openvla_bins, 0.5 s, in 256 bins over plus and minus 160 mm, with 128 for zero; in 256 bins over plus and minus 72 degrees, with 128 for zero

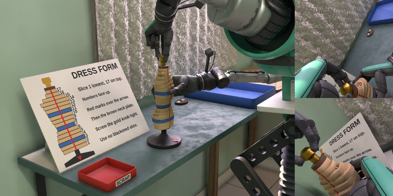R 52 -25 1217, -60 38 -70, -79 -14 60, 51, tips 15 12 124, 21 78 125, 4 79 125, -13 78 122, -27 78 110. L 52 -133 1195, 2 96 27, 28 25 -93, 19, tips 16 -30 124, 24 -63 126, 6 -65 125, -10 -42 56, -22 -42 51. Camera 496, -2 -96 -27

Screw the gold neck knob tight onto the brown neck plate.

128 128 128 128 128 128 97 128 128 128 128 128 128 128 128 128 128 128 128 128 128 128 125 128 127 130 213 153 11 127 129 128 128 128 128 128 128 128 128 128 128 128 128 128
